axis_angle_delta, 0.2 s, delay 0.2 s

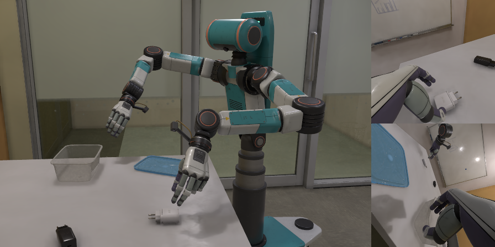R 642 9 111, 55 11 -83, 14 96 23, 40, tips 15 20 122, 21 75 123, 4 75 123, -12 75 120, -27 77 107. L 584 541 79, 43 -12 -90, -27 -96 0, 63, tips 15 -9 122, 24 -87 123, 6 -87 123, -8 -31 78, -18 -32 70. Camera 904 1392 516, -36 -90 -25, -93 38 0

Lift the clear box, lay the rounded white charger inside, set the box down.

right position: 2.9 -0.1 0.8; rotation: -0.12 -0.20 -0.97 1.0; gripper: 4.0; thumb: 0.0 0.0 0.0; index: 0.0 0.0 0.0; middle: 0.0 0.0 0.0; ring: 0.0 0.0 0.0; little: 0.0 0.0 0.0
left position: 0.5 -0.3 -0.9; rotation: 0.08 0.06 -1.00 0.5; gripper: 6.4; thumb: -0.1 0.0 0.0; index: 0.1 0.0 0.0; middle: 0.0 0.0 0.0; ring: -0.1 0.0 0.0; little: 0.0 -0.1 0.0
